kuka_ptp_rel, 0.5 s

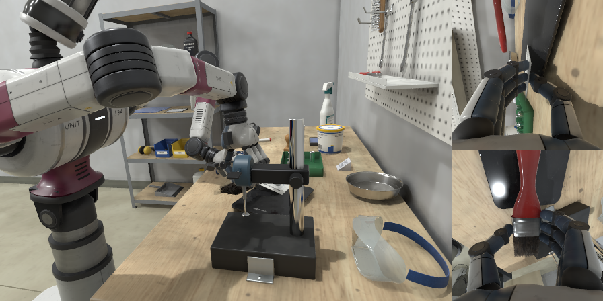R joints 110 -3 75 79 -80 -84 98, 521 76 109, 14 -13 -98, 94 -31 17, 45, tips 0 -33 145, 23 29 147, 0 30 147, -23 27 146. L joints 122 45 4 135 -43 70 -32, 510 256 48, 91 -31 -29, -29 5 -96, 0, tips 0 8 144, 23 -5 146, 0 -6 146, -23 -7 146. Torso joints 223. Camera 663 -597 387, -26 93 -27, 97 25 -7

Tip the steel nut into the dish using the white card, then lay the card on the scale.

R: PTP_REL {A1 0.72, A2 16.24, A3 0.71, A4 26.05, A5 -1.95, A6 5.02, A7 3.73}
R: GRIP(30.2)
L: PTP_REL {A1 -7.84, A2 2.60, A3 3.65, A4 -3.21, A5 -9.30, A6 9.57, A7 -0.22}
